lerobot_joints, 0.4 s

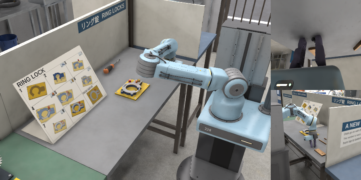R joints 60 79 -88 123 59 78 -22, -150 -389 864, -28 1 -96, -3 -100 0, 22. Torso joints 497. Camera 1214 113 1679, -73 -40 -55, -48 88 0
{"j1.pos": 59.8, "j2.pos": 78.8, "j3.pos": -88.0, "j4.pos": 122.8, "j5.pos": 59.4, "j6.pos": 78.1, "j7.pos": -22.0, "grip.pos": 30, "t1.pos": 497.1}

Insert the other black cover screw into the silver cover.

{"j1.pos": 59.8, "j2.pos": 78.8, "j3.pos": -87.9, "j4.pos": 123.0, "j5.pos": 59.6, "j6.pos": 78.0, "j7.pos": -22.1, "grip.pos": 2, "t1.pos": 497.0}
